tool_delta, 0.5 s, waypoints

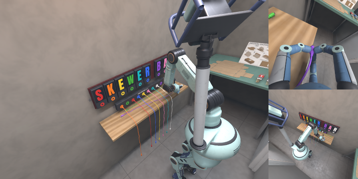R 412 806 1132, 65 49 58, 61 11 -78, 7, tips 0 -15 132, 8 4 132, -9 5 132. Base. Camera 1661, -6 56 83, 99 10 0

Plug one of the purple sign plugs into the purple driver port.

R610447482506499480493t500515489i483489483m517488483
